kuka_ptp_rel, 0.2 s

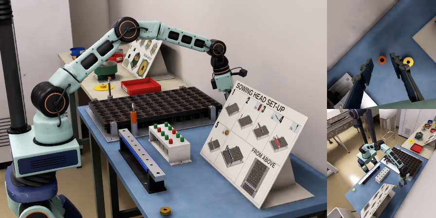R joints -11 51 -21 62 12 55 22, 729 -32 962, 23 -12 -96, -47 -88 0, 48. Torso joints 349. Base. Camera -147 -1669 1656, 31 89 -34, 94 -35 -4

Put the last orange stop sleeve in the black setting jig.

PTP_REL {A1 0.07, A2 1.27, A3 0.39, A4 1.26, A5 0.23, A6 -2.53, A7 -0.03}
